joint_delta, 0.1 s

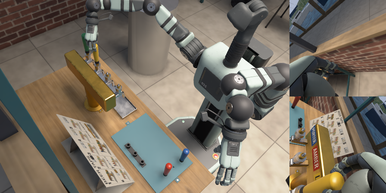R joints 154 46 -22 55 -44 -75 -47, 477 -510 378, -1 0 -100, 70 71 -1, 26, tips 12 19 104, 20 57 105, 6 57 106, -8 34 53. L joints 166 4 17 71 74 -47 -13, 499 300 542, 1 0 -100, -66 -75 -1, 81, tips 13 10 103, 18 -89 104, 3 -89 105, -11 -90 102. Torso joints 690. Base. Camera 862 337 1237, -39 -43 -81, -80 60 7

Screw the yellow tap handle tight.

R567394348651529689584485t501509498i499496499m500495498r500500498 L501502500502499501500500 B500500500
